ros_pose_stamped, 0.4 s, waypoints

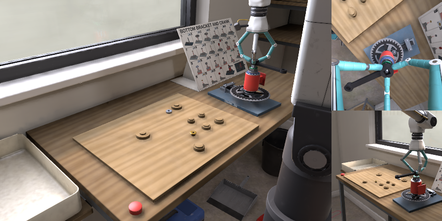R 280 -650 156, -4 -3 -100, 22 -98 2, 27, tips 0 -18 166, 17 11 166, -18 11 167. Base. Camera 13 477 532, 46 -76 -46, -86 -52 0
pose: {position: {x: 0.2799, y: -0.6499, z: 0.1559}, orientation: {x: 0.994, y: 0.108, z: -0.024, w: 0.014}}
gripper: {position: 0.0268}
thumb: {thumb_x: 0.0000, thumb_y: -0.0177, thumb_z: 0.1664}
index: {index_x: 0.0172, index_y: 0.0108, index_z: 0.1662}
middle: {middle_x: -0.0180, middle_y: 0.0114, middle_z: 0.1675}
base: {forward: 0.0000, left: 0.0000, turn_left: 0.000}

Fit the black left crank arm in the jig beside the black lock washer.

pose: {position: {x: 0.2797, y: -0.6495, z: 0.1453}, orientation: {x: 0.994, y: 0.106, z: -0.024, w: 0.013}}
gripper: {position: 0.0117}
thumb: {thumb_x: 0.0000, thumb_y: -0.0067, thumb_z: 0.1605}
index: {index_x: -0.0010, index_y: 0.0029, index_z: 0.1572}
middle: {middle_x: 0.0052, middle_y: 0.0011, middle_z: 0.1521}
base: {forward: 0.0001, left: 0.0000, turn_left: 0.000}
